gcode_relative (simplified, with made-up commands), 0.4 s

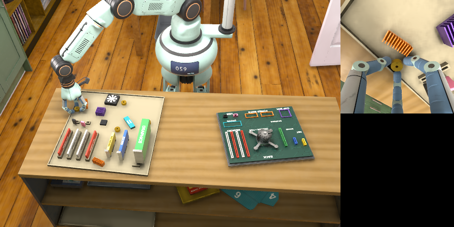R 415 -486 22, 1 1 -100, 95 30 1, 29, tips 0 -23 147, 20 11 146, -20 12 146. Base. Camera 1474 85 1176, -67 -9 -74, -8 100 -4

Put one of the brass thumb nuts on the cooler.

G91 G1 X0.0 Y0.0 Z0.0 A0.0 B0.0 C0.0 S6.2
M100 (thumb) 0.0 1.6 -0.8
M100 (index) -4.2 -3.2 0.1
M100 (middle) 1.0 -0.6 -0.8
